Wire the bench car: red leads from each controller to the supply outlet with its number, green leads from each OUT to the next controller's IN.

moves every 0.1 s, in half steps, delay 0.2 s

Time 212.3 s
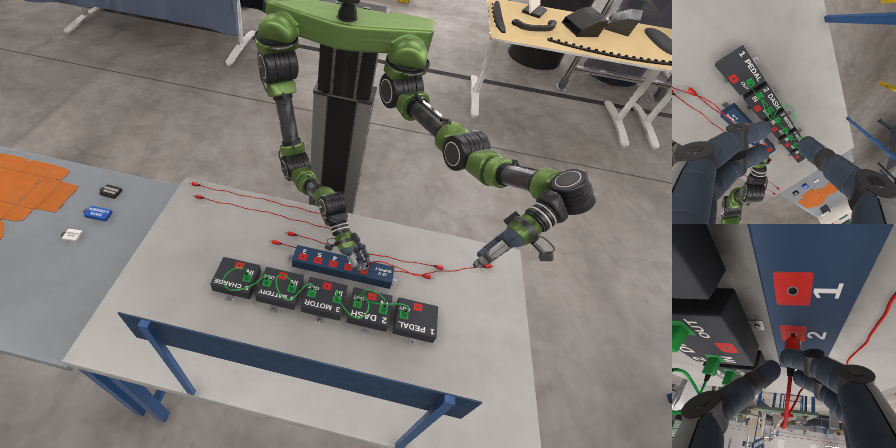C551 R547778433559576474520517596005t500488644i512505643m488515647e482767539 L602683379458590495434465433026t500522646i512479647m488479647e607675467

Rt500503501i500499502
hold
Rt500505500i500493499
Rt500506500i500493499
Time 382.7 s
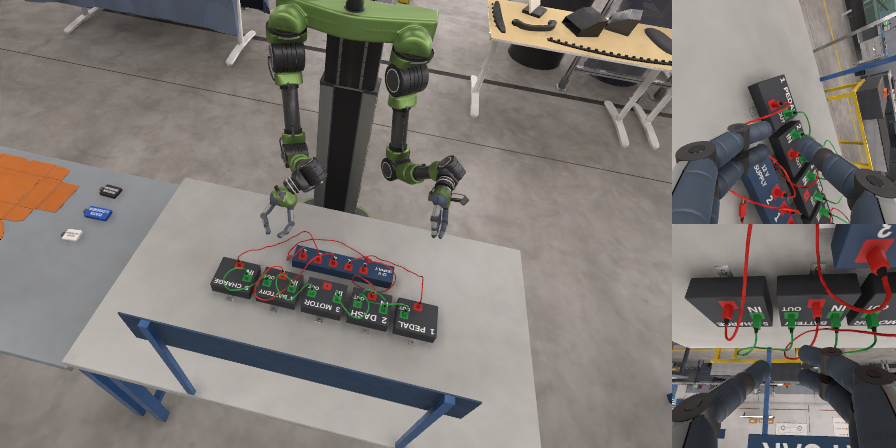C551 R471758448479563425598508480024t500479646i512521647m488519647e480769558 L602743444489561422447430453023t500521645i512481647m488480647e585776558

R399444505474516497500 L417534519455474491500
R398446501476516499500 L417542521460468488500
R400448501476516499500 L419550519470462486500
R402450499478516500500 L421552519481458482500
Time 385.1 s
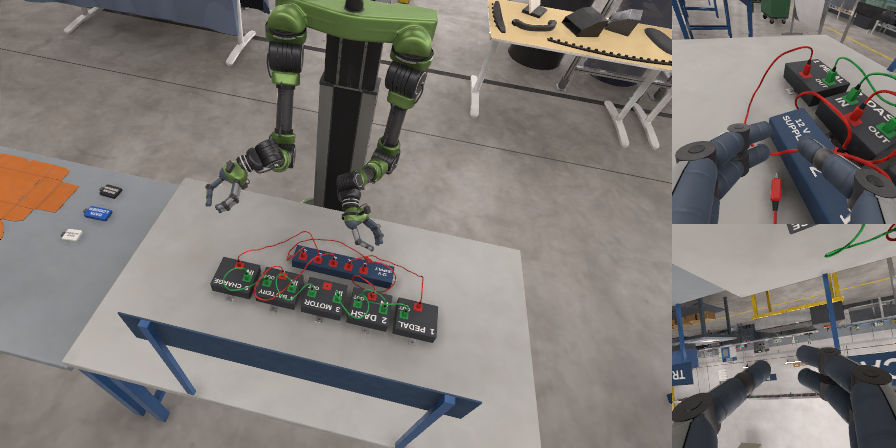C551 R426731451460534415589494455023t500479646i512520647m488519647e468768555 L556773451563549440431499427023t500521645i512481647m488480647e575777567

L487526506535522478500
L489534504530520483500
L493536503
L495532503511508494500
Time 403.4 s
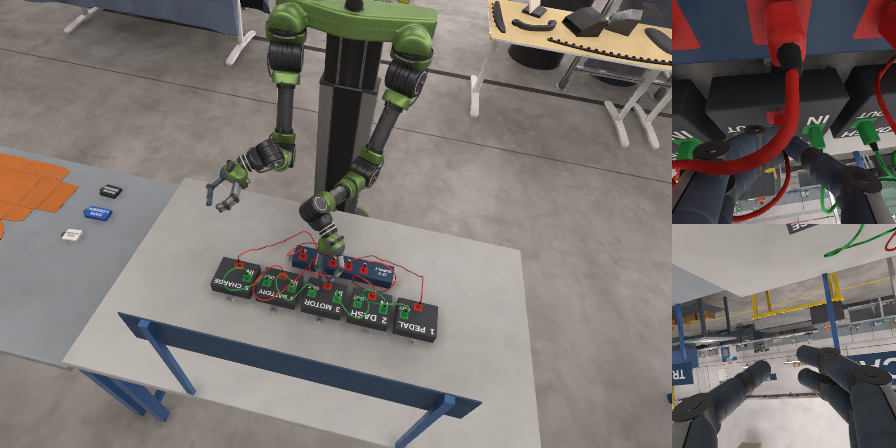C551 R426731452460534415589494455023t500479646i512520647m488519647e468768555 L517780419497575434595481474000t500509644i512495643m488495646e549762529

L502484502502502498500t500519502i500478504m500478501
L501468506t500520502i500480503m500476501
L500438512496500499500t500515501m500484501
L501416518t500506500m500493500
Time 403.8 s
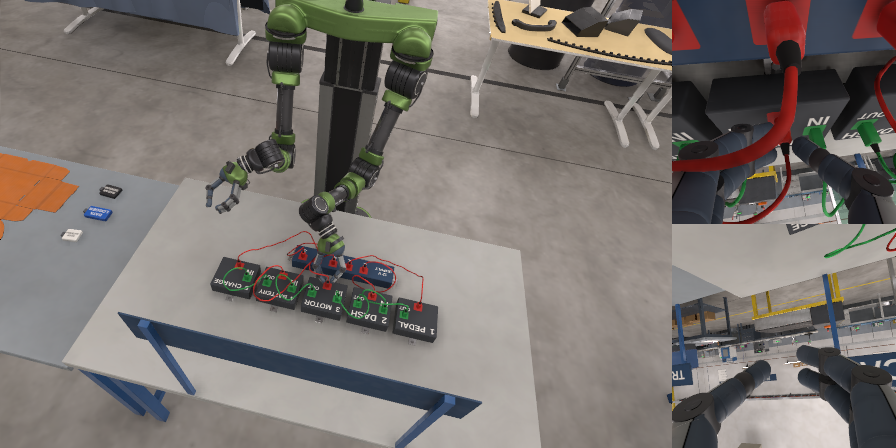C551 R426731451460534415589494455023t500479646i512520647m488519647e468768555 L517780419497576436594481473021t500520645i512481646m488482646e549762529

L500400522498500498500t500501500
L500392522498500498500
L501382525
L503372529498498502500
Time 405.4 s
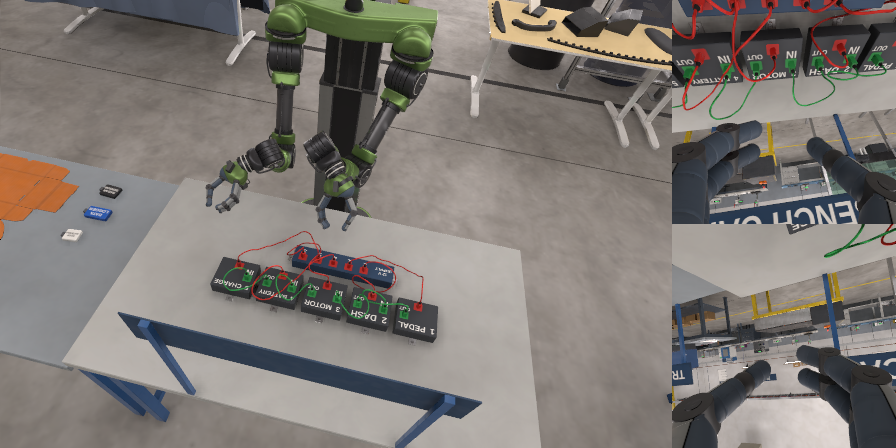C551 R426731451460534415589494455023t500479646i512520647m488519647e468768555 L519727434496575435595481473040t500529645i512472647m488472646e539753521

hold
hold
hold
hold
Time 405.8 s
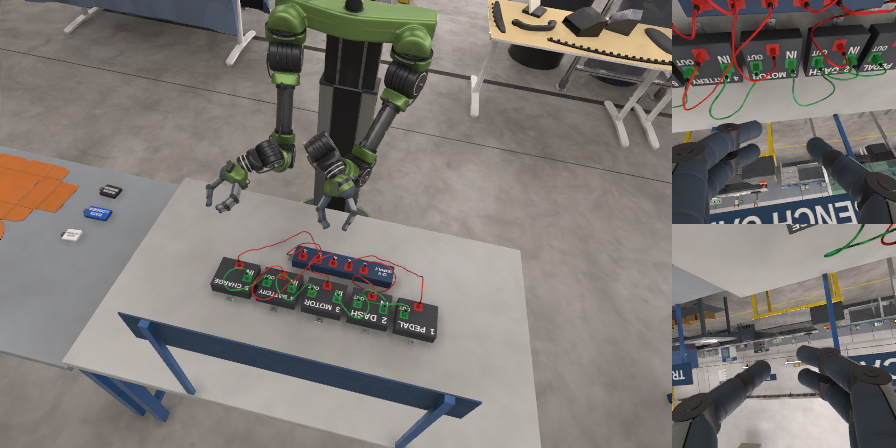C551 R426731451460534415589494455023t500479646i512520647m488519647e468768555 L519727434496576435595481473040t500529645i512472647m488472646e539753521

hold
hold
hold
hold
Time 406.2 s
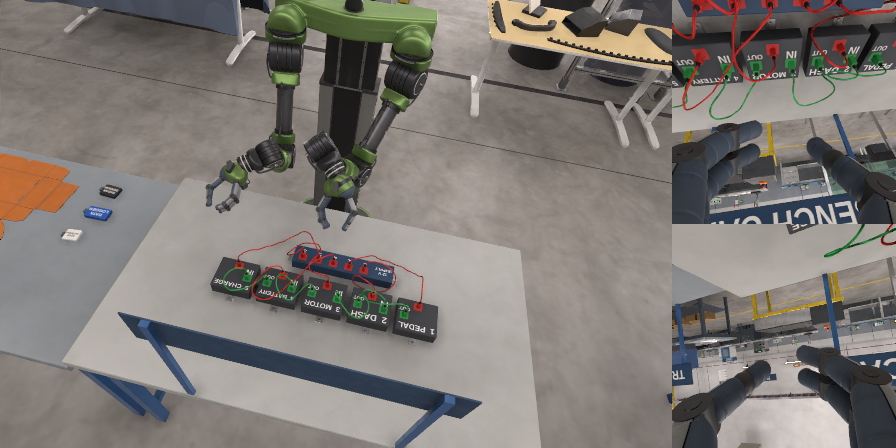C551 R426731451460534415589494455023t500479646i512520647m488519647e468768555 L519727434496576435595481473040t500529645i512472647m488472646e539753521

done
